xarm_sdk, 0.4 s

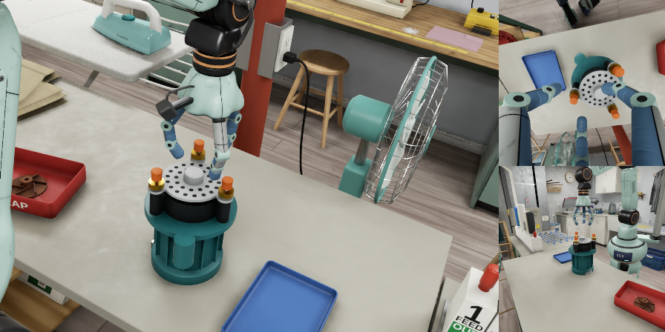R 354 -192 290, 1 -1 -100, 91 41 1, 69, tips 0 -43 146, 37 21 147, -36 21 147. Base. Camera -286 -227 733, 82 -4 -58, 4 -99 13
arm.set_servo_cartesian([353.7, -192.0, 289.8, 179.6, 0.7, 114.4])
arm.set_gripper_position(411)
arm.move_thumb(0.0, -42.5, 146.5)
arm.move_index(36.7, 21.1, 146.6)
arm.move_middle(-36.5, 21.2, 146.5)
base.move(0.0, 0.0, 0.0)

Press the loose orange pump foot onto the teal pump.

arm.set_servo_cartesian([325.7, -141.2, 308.6, 179.9, 0.2, 126.1])
arm.set_gripper_position(419)
arm.move_thumb(0.0, -43.1, 146.2)
arm.move_index(37.7, 21.5, 146.6)
arm.move_middle(-37.0, 21.7, 146.4)
base.move(0.0, 0.2, 0.0)
